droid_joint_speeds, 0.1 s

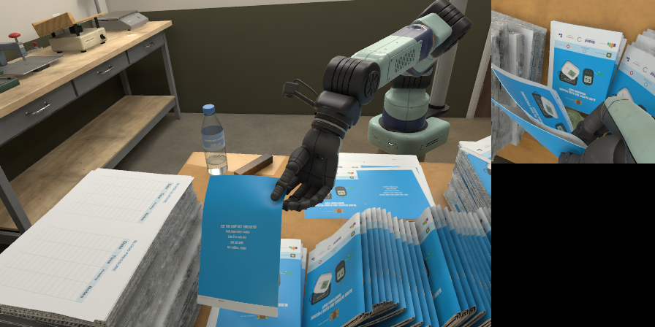R joints -42 57 -45 43 35 46 173, 810 334 228, 94 30 -18, -14 -15 -98, 0, tips 17 40 125, 23 52 126, 5 51 128, -13 47 122, -28 49 110. Camera 1079 721 592, -41 -74 -53, -85 53 -8

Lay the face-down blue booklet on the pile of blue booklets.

[-0.06, 0.06, -0.01, 0.32, 0.37, -0.19, -0.23, 0.99, 0.000, 0.000, 0.000, 0.000, 0.000, 0.000, 0.000, 0.000, 0.000, 0.000, 0.000, 0.000, 0.000, 0.000, 0.000]
